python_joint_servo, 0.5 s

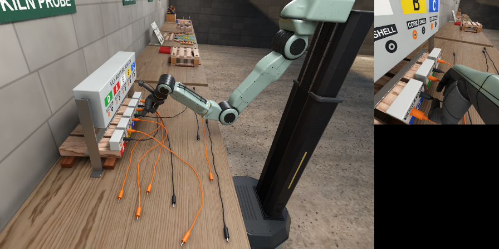R joints -10 29 94 -32 -101 98, 735 5 81, 47 16 -87, 1 -98 -17, 10, tips 22 36 129, 23 77 131, 8 52 90, -13 49 80. Torso joints 610. Base. Camera 535 939 622, -3 -85 -53, -100 0 6
arm.servo_j([-0.172, 0.502, 1.649, -0.564, -1.755, 1.716])
arm.gripper.move(0.010)
arm.move_thumb(0.022, 0.036, 0.129)
arm.move_index(0.023, 0.077, 0.131)
arm.move_middle(0.008, 0.052, 0.090)
arm.move_ring(-0.013, 0.049, 0.080)
torso.move(0.610)
base.move(0.000, 0.000, 0.000)

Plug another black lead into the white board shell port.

arm.servo_j([-0.060, 0.478, 1.724, -0.629, -1.872, 1.762])
arm.move_thumb(0.022, 0.036, 0.128)
arm.move_index(0.023, 0.076, 0.130)
arm.move_middle(0.007, 0.052, 0.090)
arm.move_ring(-0.013, 0.048, 0.079)
